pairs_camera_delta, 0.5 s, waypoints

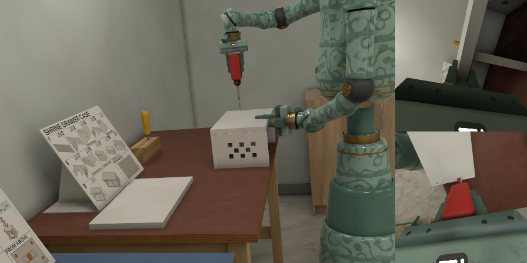R 161 -260 1978, 12 97 21, -97 7 23, 42. L 235 -41 1802, -87 0 49, 11 97 21, 17. Base. Camera 1297, -11 -97 -21

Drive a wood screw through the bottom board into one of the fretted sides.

R: position x=+0 y=-4 z=+0 grip=-10 | L: position x=+0 y=+2 z=+0 rotation rx=-0.4 ry=+0.0 rz=-1.0 grip=-17 | base forward=+0 left=+0 turn_left=+0.0
